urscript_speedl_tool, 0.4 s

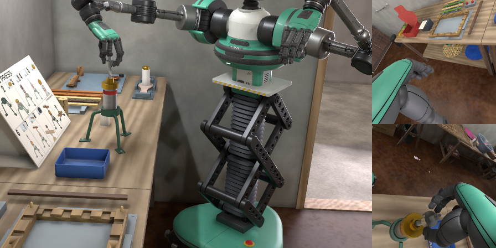R -240 371 1560, 0 100 0, 84 -1 -54, 34, tips 14 22 124, 23 71 125, 7 71 125, -10 41 66, -21 40 59. L 323 274 1327, 0 100 0, 65 0 76, 96, tips 15 12 123, 21 -106 124, 4 -106 125, -13 -107 122, -28 -104 102. Base. Camera 1472, 2 35 94, 100 -5 0

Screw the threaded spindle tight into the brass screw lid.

speedl(in_tool([0.000, -0.001, 0.001, 0.00, 0.00, 0.00]), a=5) # right
rq_move(175) # right
set_thumb([0.000, 0.000, 0.000]) # right
set_index([0.001, -0.011, -0.001]) # right
set_middle([0.000, -0.013, 0.000]) # right
set_ring([0.000, 0.000, 0.000]) # right
set_little([0.000, 0.000, 0.000]) # right
speedl(in_tool([0.000, 0.000, 0.000, 0.00, 0.00, 0.00]), a=5) # left
rq_move(0) # left
set_thumb([0.000, 0.000, 0.000]) # left
set_index([0.000, 0.000, 0.000]) # left
set_middle([0.000, 0.000, 0.000]) # left
set_ring([0.000, 0.000, 0.000]) # left
set_little([0.000, 0.000, 0.000]) # left
set_base([0.000, 0.000, 0.000])
